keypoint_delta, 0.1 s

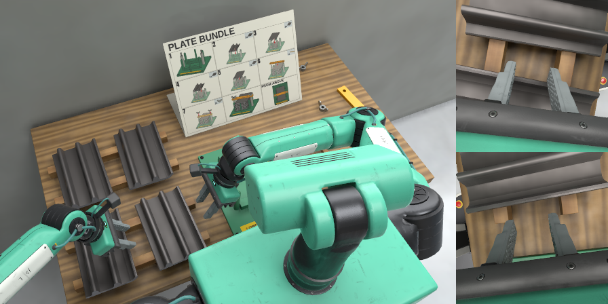R -32 1015 506, -41 89 -20, -41 1 91, 41. L -228 1025 424, 47 86 21, 42 0 -91, 41. Base. Camera 1100, 2 83 56, 100 -3 0

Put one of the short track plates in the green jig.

R498503500 L502503501 B500500500
